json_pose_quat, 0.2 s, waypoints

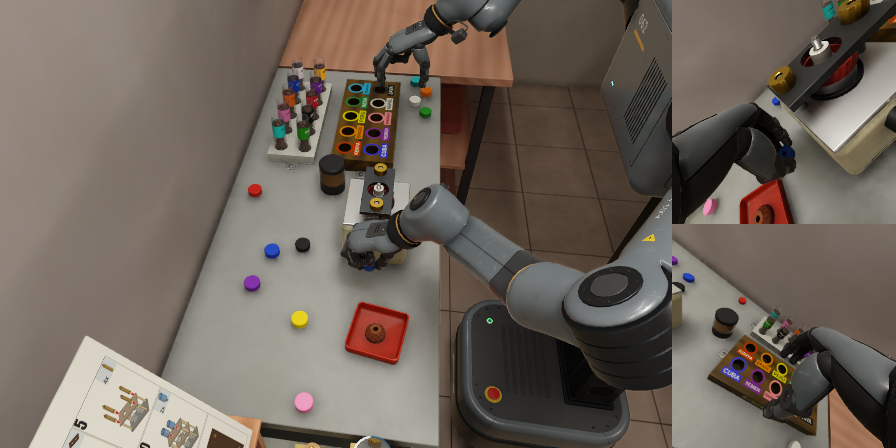R 490 -260 997, 1 0 -100, 100 -1 1, 73, tips 17 2 123, 28 91 125, 6 91 125, -13 40 67. L 510 160 875, 0 0 -100, -99 17 0, 16, tips 17 -31 123, 25 -63 125, 6 -63 124, -13 -42 57. Base. Camera 472 717 1642, 12 -64 -76, -99 -16 -2
{"right": {"position": [0.490, -0.260, 0.997], "rotation": [0.004, 0.709, 0.705, 0.005], "gripper": 0.073, "thumb": [0.017, 0.002, 0.123], "index": [0.028, 0.091, 0.125], "middle": [0.006, 0.091, 0.125], "ring": [-0.013, 0.040, 0.067]}, "left": {"position": [0.510, 0.160, 0.875], "rotation": [0.003, 0.644, -0.765, 0.000], "gripper": 0.016, "thumb": [0.017, -0.031, 0.123], "index": [0.025, -0.063, 0.125], "middle": [0.006, -0.063, 0.124], "ring": [-0.013, -0.042, 0.057]}, "base": [0.000, 0.000, 0.000]}

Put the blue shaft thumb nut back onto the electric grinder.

{"right": {"position": [0.490, -0.260, 0.996], "thumb": [0.017, 0.002, 0.124], "middle": [0.006, 0.092, 0.125]}, "left": {"position": [0.510, 0.151, 0.925], "rotation": [0.003, 0.667, -0.745, 0.000], "gripper": 0.001, "thumb": [0.019, -0.049, 0.117], "index": [0.024, -0.053, 0.121], "middle": [0.006, -0.054, 0.120], "ring": [-0.013, -0.042, 0.056]}}
